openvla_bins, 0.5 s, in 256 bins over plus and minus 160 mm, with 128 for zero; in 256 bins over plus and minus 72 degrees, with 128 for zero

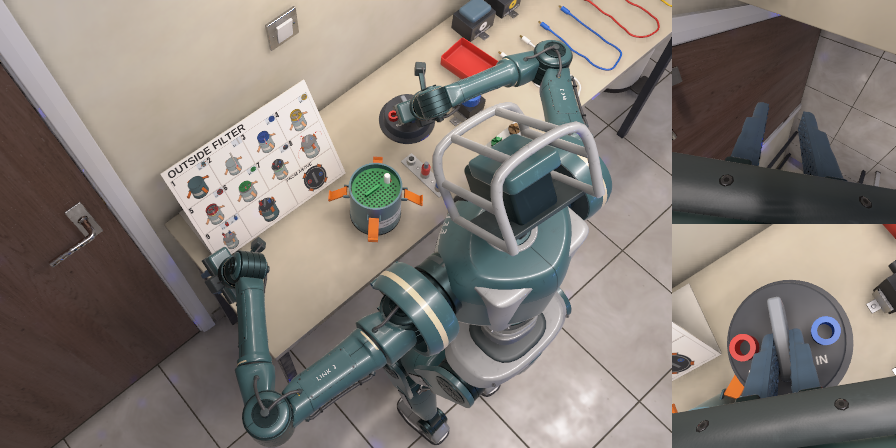R 180 -279 1718, -15 -8 99, 93 -35 12, 12. L -275 128 1553, -49 21 85, 53 84 10, 30. Base. Camera 1655, -5 -44 -90

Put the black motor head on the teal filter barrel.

121 197 95 126 115 102 0 128 128 128 128 128 128 69 128 128 128
